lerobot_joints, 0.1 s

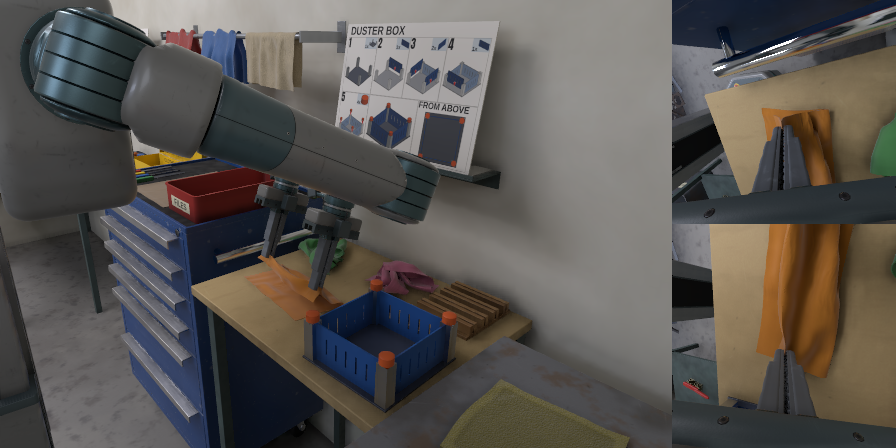R joints 66 14 -91 85 86 -90 -20, 495 -15 908, -35 -4 -93, 94 2 -35, 2. L joints 82 35 -117 99 -81 67 -29, 481 190 913, -35 -4 -94, 94 2 -35, 2. Torso joints 876. Base. Camera -32 -847 1428, 54 77 -36, 82 -57 1
{"right_j1.pos": 65.7, "right_j2.pos": 14.1, "right_j3.pos": -91.2, "right_j4.pos": 85.1, "right_j5.pos": 85.6, "right_j6.pos": -89.9, "right_j7.pos": -19.9, "right_grip.pos": 2, "left_j1.pos": 82.4, "left_j2.pos": 34.8, "left_j3.pos": -116.6, "left_j4.pos": 99.2, "left_j5.pos": -80.9, "left_j6.pos": 67.5, "left_j7.pos": -29.1, "left_grip.pos": 2, "t1.pos": 876.4, "forward.pos": 0.0, "left.pos": 0.0, "turn_left.pos": 0.0}

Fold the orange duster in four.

{"right_j1.pos": 64.7, "right_j2.pos": 13.8, "right_j3.pos": -91.4, "right_j4.pos": 84.1, "right_j5.pos": 86.5, "right_j6.pos": -90.3, "right_j7.pos": -20.5, "right_grip.pos": 0, "left_j1.pos": 80.6, "left_j2.pos": 34.6, "left_j3.pos": -116.7, "left_j4.pos": 98.3, "left_j5.pos": -80.1, "left_j6.pos": 67.4, "left_j7.pos": -30.0, "left_grip.pos": 0, "t1.pos": 876.4, "forward.pos": -0.2, "left.pos": 0.1, "turn_left.pos": 0.0}
